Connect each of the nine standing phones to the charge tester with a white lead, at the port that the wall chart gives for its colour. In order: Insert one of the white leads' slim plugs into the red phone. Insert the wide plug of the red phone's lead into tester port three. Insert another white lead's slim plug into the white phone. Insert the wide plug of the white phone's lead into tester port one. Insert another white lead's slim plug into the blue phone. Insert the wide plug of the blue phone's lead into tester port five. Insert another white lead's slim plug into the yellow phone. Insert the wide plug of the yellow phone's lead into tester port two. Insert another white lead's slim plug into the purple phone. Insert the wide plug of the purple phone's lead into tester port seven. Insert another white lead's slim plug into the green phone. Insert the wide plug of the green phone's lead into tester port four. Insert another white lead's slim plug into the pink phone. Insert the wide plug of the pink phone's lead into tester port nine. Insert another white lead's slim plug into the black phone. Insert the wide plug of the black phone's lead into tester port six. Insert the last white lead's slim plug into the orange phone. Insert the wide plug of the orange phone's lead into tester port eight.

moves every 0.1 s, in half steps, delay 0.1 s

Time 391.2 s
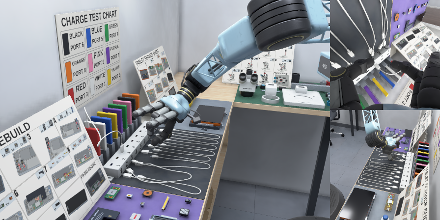C521 R490619489439562450477426437040t500462663i530621660m500525660r470624657e563518430

Rt500507497
Rt500506500
Rt500505501
Rt500507501
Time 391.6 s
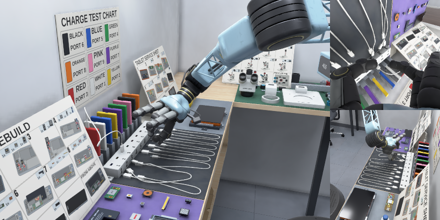C521 R490619489439562450477426437028t500470657i530621660m500521660r470624657e564518430

hold
Rt500500499m500499500
Rt500501499i500503497m500496498r500498501
Rt500501500i500504496m500500499r500500499
Rt500501500m500499499r500501500
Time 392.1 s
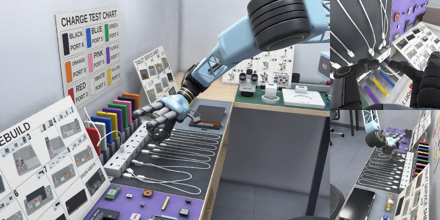C521 R490619489439562450477426437023t500474657i530621661m500520660r470624658e563518430

Rt500502501i500503497m500502501
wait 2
Rt500501500i500503497
Ri500503497
R503500501i500503497
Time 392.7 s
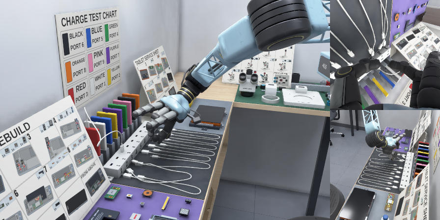C521 R490619489439562450477426437021t500477658i530618663m500521660r470624657e563518430

Ri500503497
hold
hold
R485508497513500495500
R469516494527500491500i500506495
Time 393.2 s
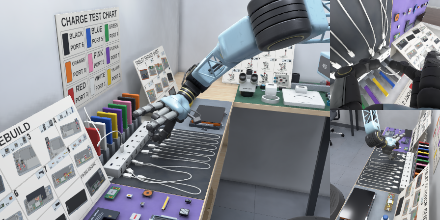C521 R490619489439562450477426437021t500477658i530616665m500521660r470624657e563518430

R466518492533498489500
R468518493533498486500
R471518493532496484500i500505496e529520463
R473520492531496482500i500505496e529526465
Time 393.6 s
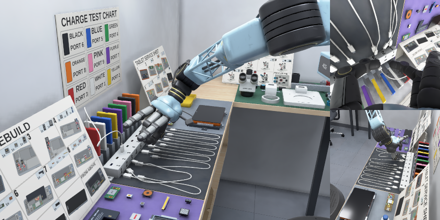C521 R484624488446576464472443423021t500477658i530618663m500521660r470624657e569520422

R475522493530494481500i500505496e519526473
R481524495528494477500i500504496
R481520495526492476500
R485530497523492476500
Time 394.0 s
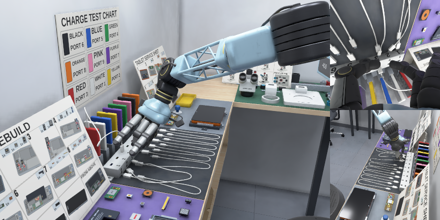C521 R479628487459589479469465411021t500477658i530623659m500521660r470624657e573524417

R487528498522492474500
R493526499518492476500e495538507
R497516499512494484500
hold
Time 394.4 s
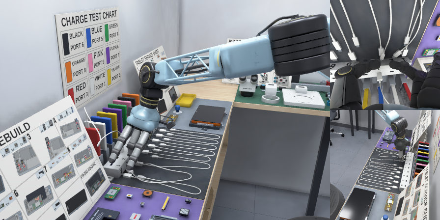C521 R477635487478597492471485406021t500477658i530624657m500521660r470624657e572531418

hold
hold
hold
R498510497499506498500
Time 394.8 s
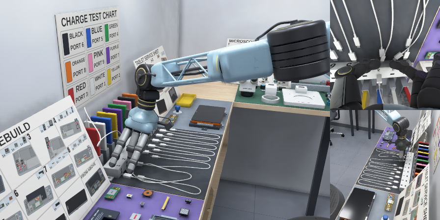C521 R477636487480598493471488405021t500477658i530624657m500521660r470624657e572533418

R497522495499512498500
R496526498499510498500
R500524500
R501518502
